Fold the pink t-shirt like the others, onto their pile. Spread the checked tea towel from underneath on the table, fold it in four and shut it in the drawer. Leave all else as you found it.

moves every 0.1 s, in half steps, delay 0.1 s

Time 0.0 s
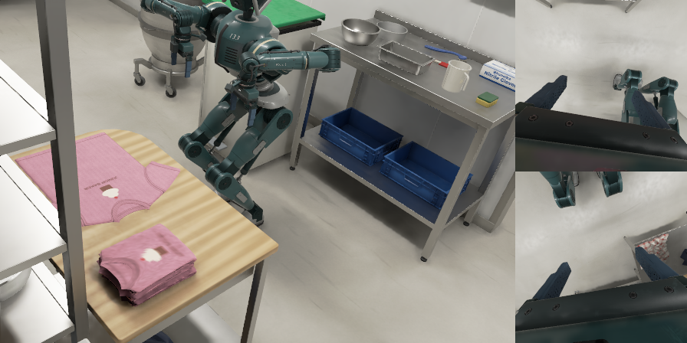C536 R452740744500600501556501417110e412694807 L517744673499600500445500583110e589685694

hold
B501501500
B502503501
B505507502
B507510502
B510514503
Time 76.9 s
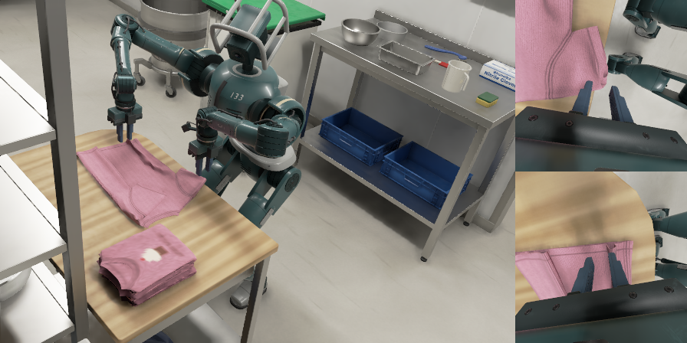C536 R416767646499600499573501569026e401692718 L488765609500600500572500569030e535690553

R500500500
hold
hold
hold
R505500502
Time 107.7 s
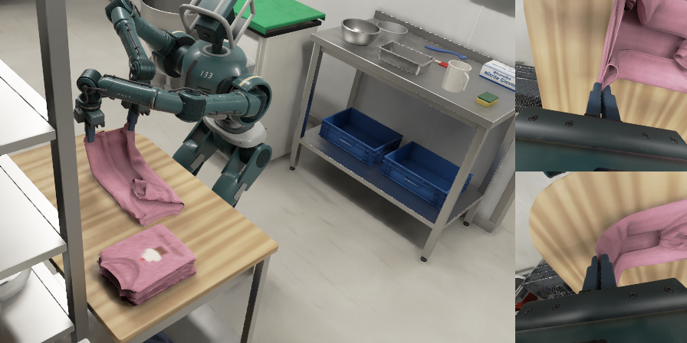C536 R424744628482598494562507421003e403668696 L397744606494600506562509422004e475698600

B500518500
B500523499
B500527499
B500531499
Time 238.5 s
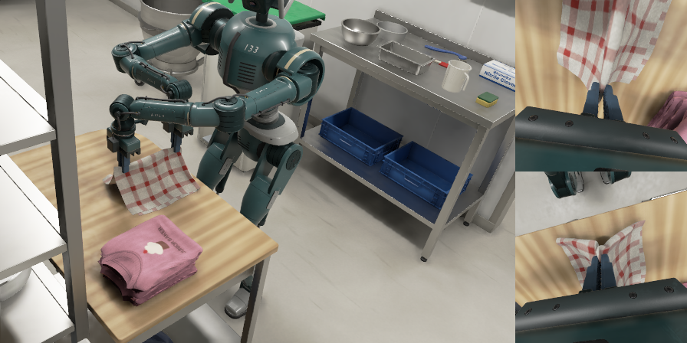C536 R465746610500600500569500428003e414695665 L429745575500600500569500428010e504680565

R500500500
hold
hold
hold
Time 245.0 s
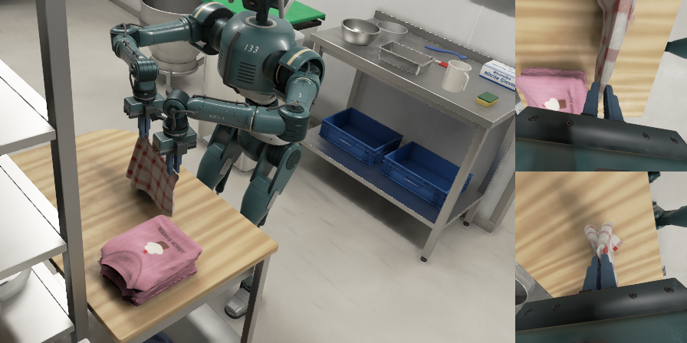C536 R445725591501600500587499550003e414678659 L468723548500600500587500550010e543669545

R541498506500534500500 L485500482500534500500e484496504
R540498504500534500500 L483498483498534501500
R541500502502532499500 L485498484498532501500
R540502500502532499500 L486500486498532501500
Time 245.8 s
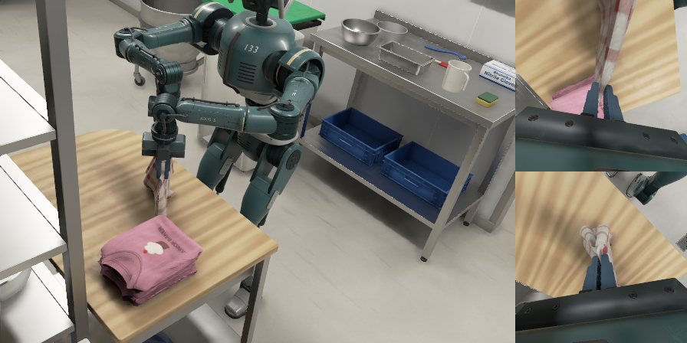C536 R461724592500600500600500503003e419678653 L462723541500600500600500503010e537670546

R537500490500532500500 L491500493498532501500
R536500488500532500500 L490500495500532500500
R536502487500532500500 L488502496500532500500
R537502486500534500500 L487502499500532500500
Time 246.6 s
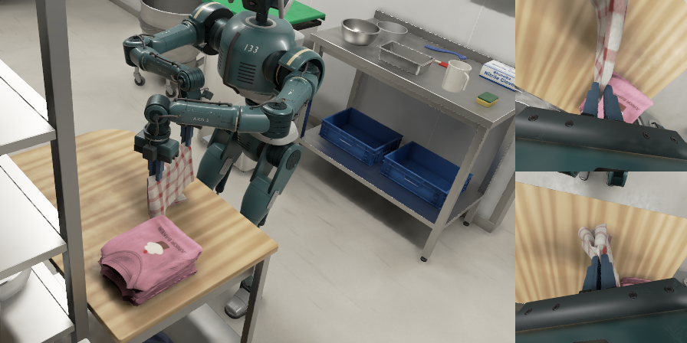C536 R477725586500600500590500457003e429680643 L457724541500600500590500457010e532670548

R538504477500534500500 L486504508500532500500
R540502476500534500500 L485504510498532501500
R538502475500532500500 L485504512498532501500
R530502478498526501500 L486502509500526500500
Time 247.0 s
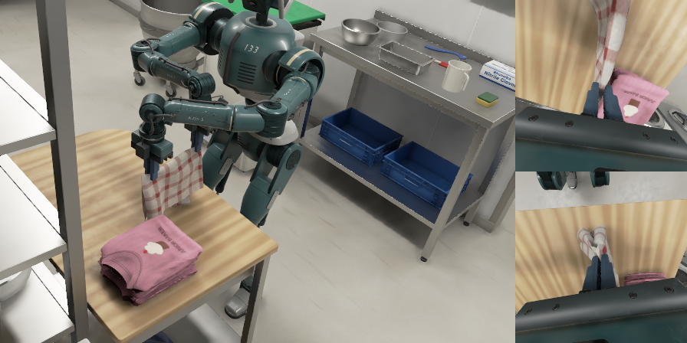C536 R485726582500600501577501436003e437680637 L454724542500600499577500437010e529671549

R522504483497518499500 L492502507503520501500
R512502491499510498500 L496502506
hold
hold
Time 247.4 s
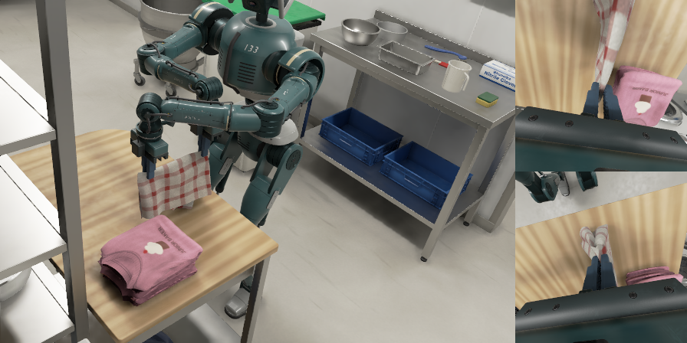C536 R489726579500600500569500428003e440680635 L453725544500600500569501428010e528671549

hold
hold
hold
hold
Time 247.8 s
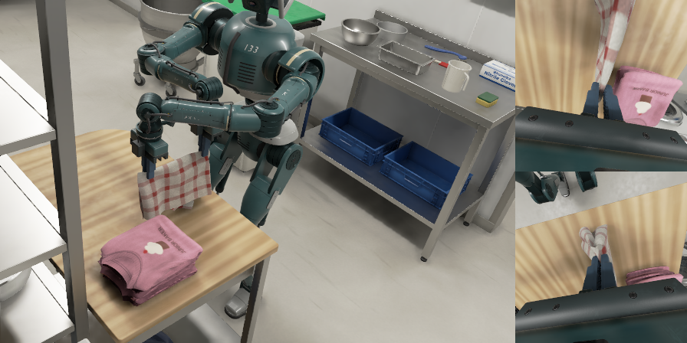C536 R489726579500600500569500428003e440680635 L453725544500600501569501428010e528671549

hold
hold
hold
R498508501 L498508501
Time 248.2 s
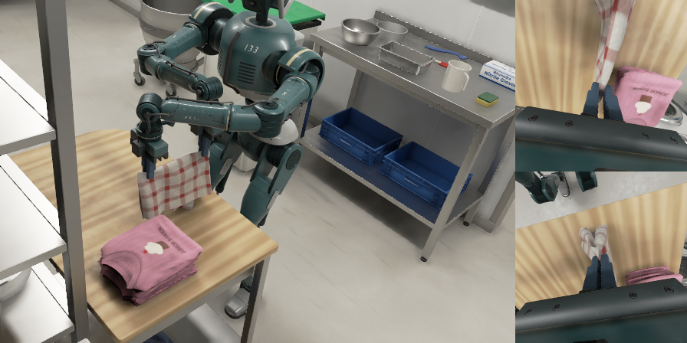C536 R489726579500600500569500428003e440680635 L453725544500600500569501428010e528671549

R497516503497500499500 L495516504
R494526507495500498500 L492528507
R489532511494500496500 L489532511
R485534516495500493500 L486534514e485506506
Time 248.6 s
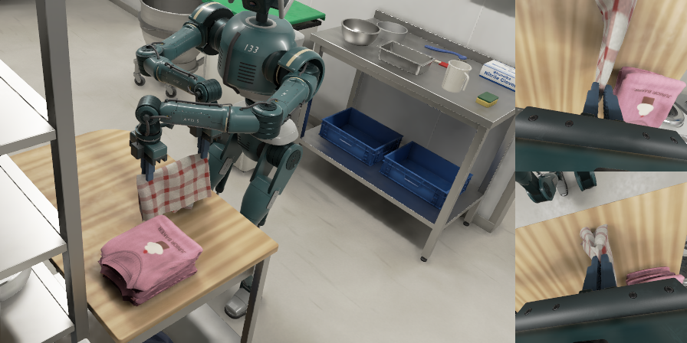C536 R488730580501600498569497428003e437684638 L451729545500600501569501428010e527674550

R482530520495500493500e467518525 L483530517e483508511
R481526522495500493500 L480524520e480512510
R479522523493502494500 L479520523e476512511
R477520524494502496500 L476518526e477510513
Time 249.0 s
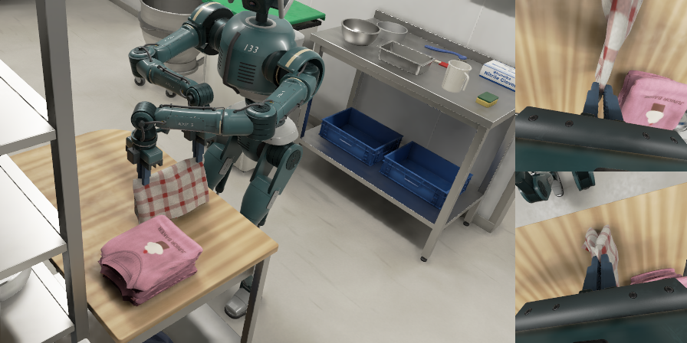C536 R484736584506600494569491428003e429688644 L448735549500600501569501428010e523676552

R476518526496500495500 L476518526e475510514
R476518526496500495500 L477520524e475508514
R477520524496500495500 L477520524
R479522523497500497500 L477520524
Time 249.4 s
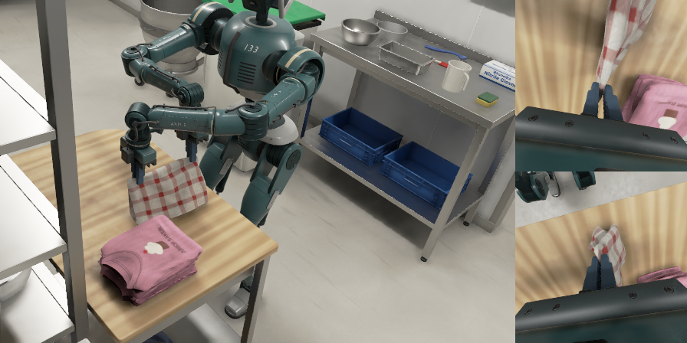C536 R479740589510599490568486428003e423691651 L443739554500600500569500428010e517678554

R479524523497500497500 L479522523
R479526523497500497500 L481526522
R478526521496500495500 L478526521
R478526521 L478526521
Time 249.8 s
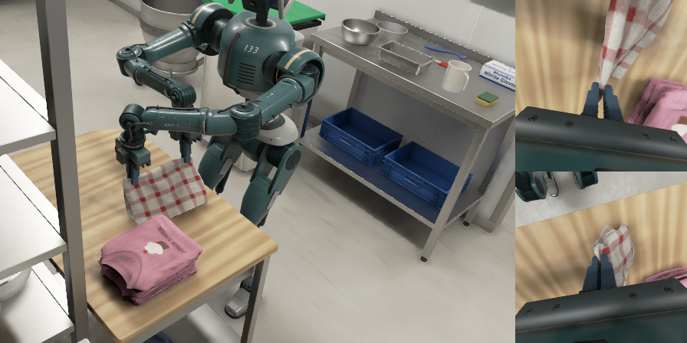C536 R475745594512598488568483429003e418695658 L438744559500600501569501428010e513680558

R481526522497500497500 L480526520
R482526520497500497500 L481528522
R478528521497500497500 L480528520
R479526523497500497500 L478526521
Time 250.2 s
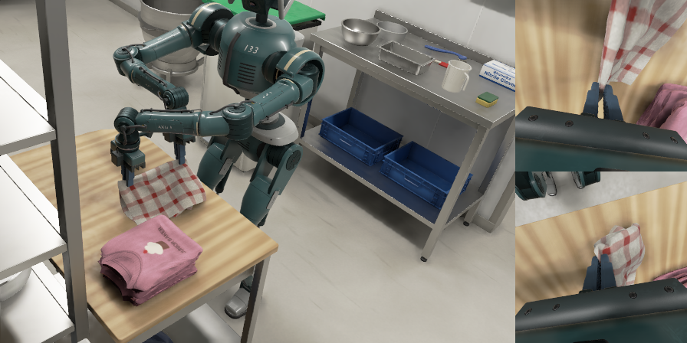C536 R470751598514598485568479429003e414699666 L434750563500600501569501428010e508684562

R481526522497500497500e486506535 L480526520
R480526520497500497500 L481526522498500501500
R480526520497500497500 L480528520
R479528523497500497500 L478528521
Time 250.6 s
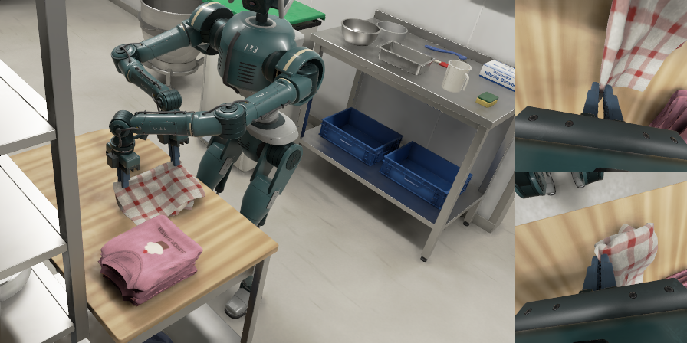C536 R466757603517597483567476430003e411700674 L429755568500600500569500428010e503687567

R479526523497500497500 L478526521
R480526520497500497500 L481526522
R481526522 L481526522
R478526521497500497500 L478524521
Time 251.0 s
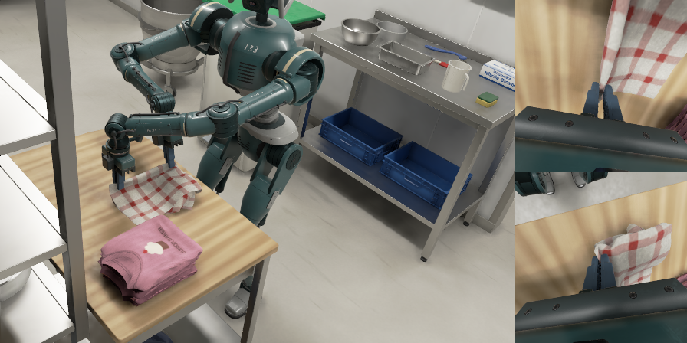C536 R461762607519596481567473431003e410703681 L425761572500600500569500428010e498690574

R478526521 L478526521
R479526523497500497500 L479526523
R481524522497500497500 L481526522
R484520519 L483520517
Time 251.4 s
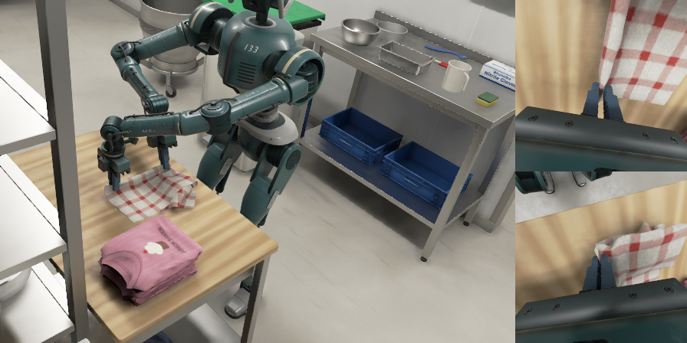C536 R457768612521595479566470431003e408705689 L421767577500600500569500428010e493694583

R487516511 L485514512
R494508507
L499502503
R500500500 L500500500
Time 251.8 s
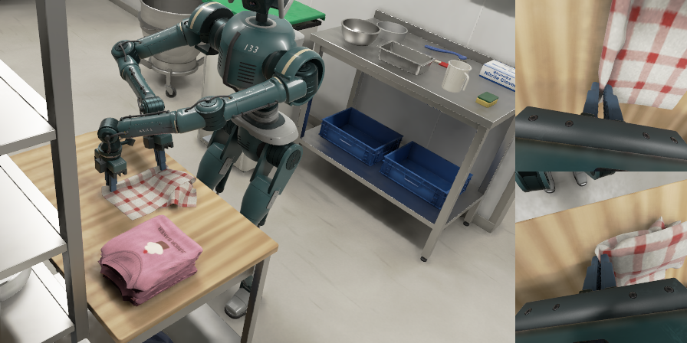C536 R455770614521595478566470431003e408705692 L418769579500600500569500428010e491695588

hold
hold
hold
hold
R497500503501500502512 L497500503503500501510
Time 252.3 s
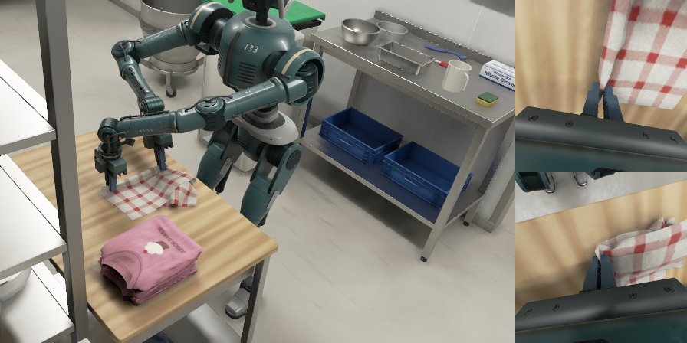C536 R455770614521595478566470431003e408705692 L418769579500600500569500428010e491695588

R492500507504500505525 L492500507503500503519
R488498513507500508500 L486500514507500506500
R485498516510500509516 L483498517509500507506
R482496520510500509500 L482498520511500511500
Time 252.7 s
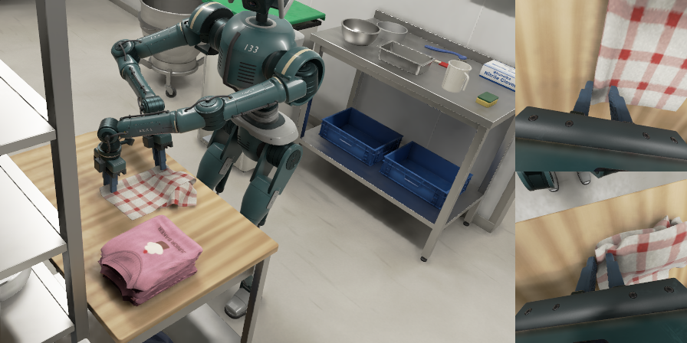C536 R453770616517597481567475430027e408704691 L416769581497600503569505428029e490695589

R482494520509500507506 L484498519511500511506
R488488513509500507500e493482492 L489492511507498508500
R495482504507498506503 L495484504503498503503
R500478500502496506500 L500478500502496499500
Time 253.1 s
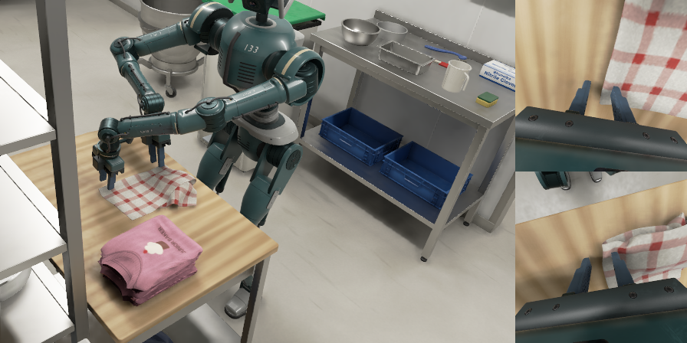C536 R450768619512599488569483429039e406701690 L414768584490599509569513429039e492695586

R500476500501494504503 L502478499501494497503
R499476498501494502500 L503478497499494498500e503484486
R501476497501494502500 L505478496499494498500e504484483
R501476497501494502500 L506478493499494498500e504484483
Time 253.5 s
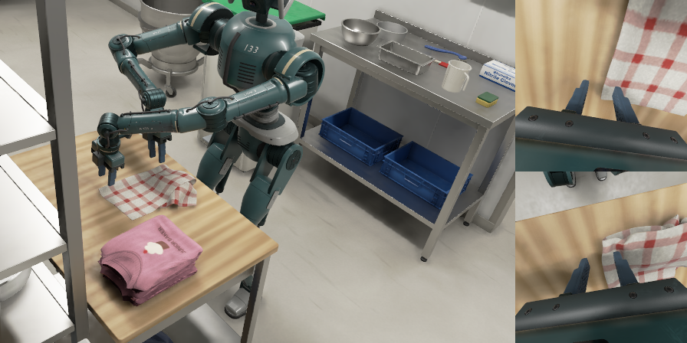C536 R450763619510599489572485432042e406698689 L414763584491599509572513432042e493692583

R499476498500494500503 L505480496499496498503
R500480500500496500500 L504484494497496497500
R500486500 L503488497
R499492498500498500500 L502492499499498498500
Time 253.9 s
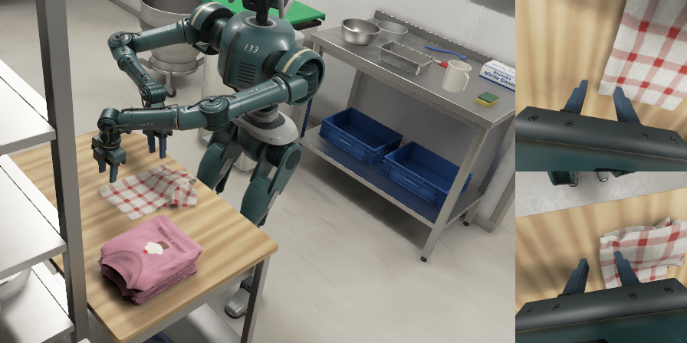C536 R450759619509599489574486434045e405696688 L415759583492599507575511434045e493690581

hold
R500500500 L500500500
hold
hold
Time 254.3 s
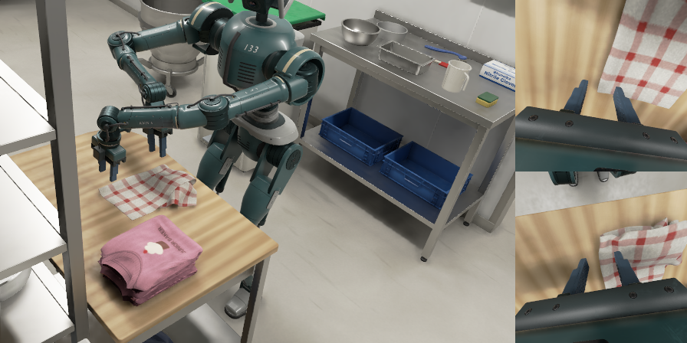C536 R450758619510599489575486435045e405696688 L415759583493599507575510435045e493690581

hold
R497500497500492500500 L506500493500494500503
R493498492501484502504 L516500485499486498507
R486496486499474503500 L525500476496476495500
R483496483497466503503 L529500470495470493504
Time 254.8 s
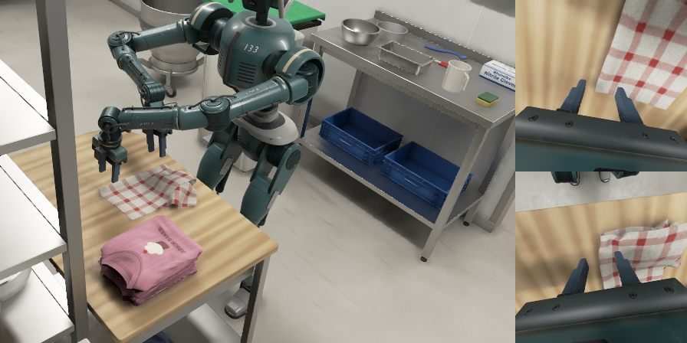C536 R449758618510599490580486441049e405695687 L417759581493600506579509440052e495690577

R480498480495464504500 L531500469498466494500
R479498478496462506503 L533500468498464494505
R477498479498462505500 L533500468498464494500
R478498481497462503503 L532500471495466493505
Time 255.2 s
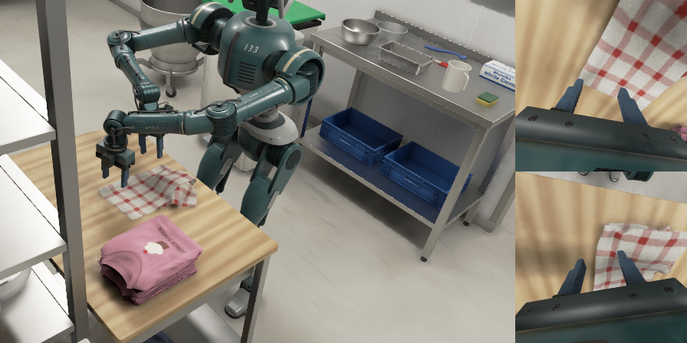C536 R445757613510599490593488465055e405693685 L424759574496600503592505461061e501689571

R475498479495462504500 L530500472498466494500e519490476
R476498477495462504500 L529500474499464496504
R476500475496464506500 L527500475499464496500
R472500472496464506503 L526502479499462496500
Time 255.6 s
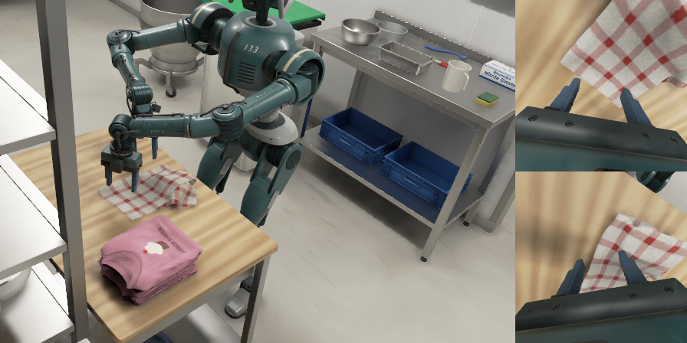C536 R439757609510599490599489492058e405692683 L430759568499600500599501486070e505688566

R470502473495464504500 L525502480499462498500
R472502470495462504500e503490480 L525502480499462498500
R475506467495462504500 L525504480499464498500
R474508465495464504500 L525508482500462500500
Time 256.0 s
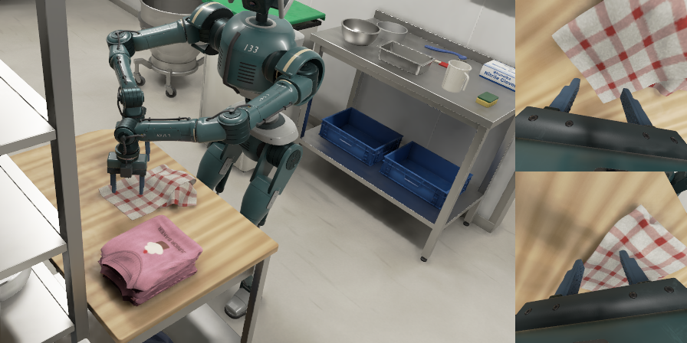C536 R434758602510599489598492519061e406691679 L435759564500600499599500514070e510688562

R473514463495464504500 L524512485502462499500
R475516462495464504503 L522514485501462497500e519500489
R476520458495466504500 L522514485499462498500
R475520456495466504500 L521516488500462500500
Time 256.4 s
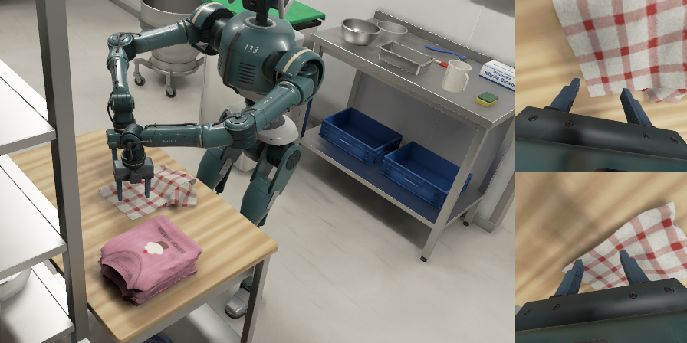C536 R428761593511599489588496547064e409692672 L441762560501600500590499544070e514689559

R475522452495466504500 L522518492500464500500
R475524452494468502500 L519518493500464500500
R479522461494474502500 L514516497500470500500
R485516471496482501500 L508512499500478500500
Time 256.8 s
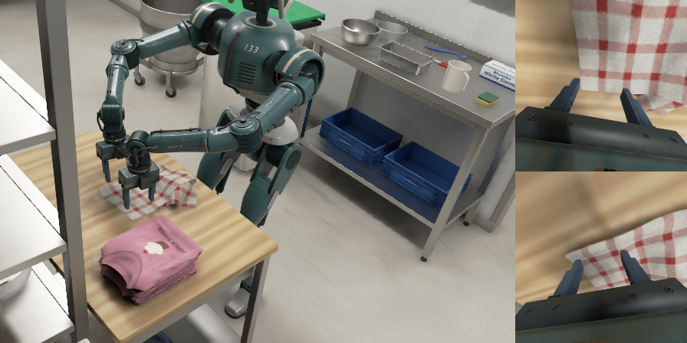C536 R423766585512599488576498565064e414695664 L445765559501600500577500564070e518691557

R492508484498490501500 L504506500
L502502499500496500500
hold
hold
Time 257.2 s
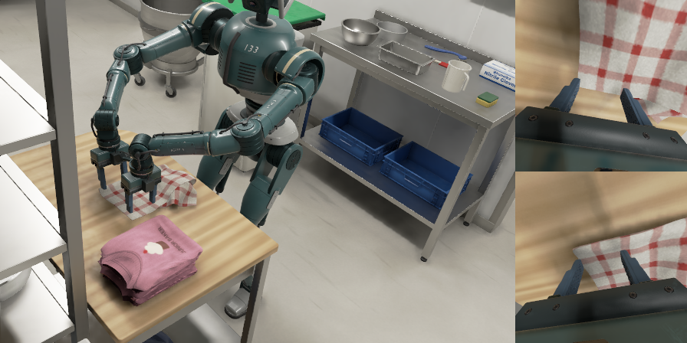C536 R422767582513598488572499569064e416696662 L445766559500600500572500569070e518692556

R497504497 L497504499500500500497
R494508496501500502495 L496508500
R493514494 L493514498500500500493
R493518494 L493518498500502500493
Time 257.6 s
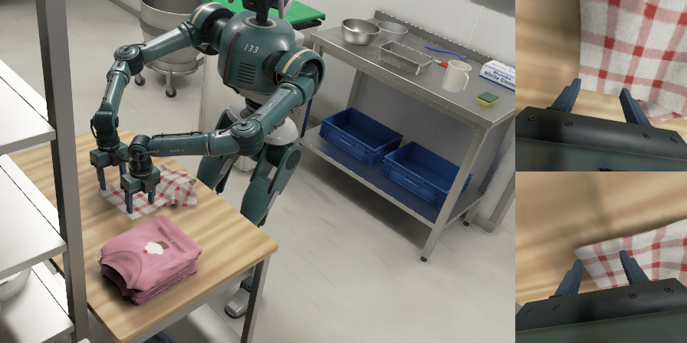C536 R421769581512599488572500569059e417696661 L445768558500600500572500570061e517692557

R496522495 L496522500
R499522498 L498522501
R500518500 L500518500
R498512501498500501497 L500512500
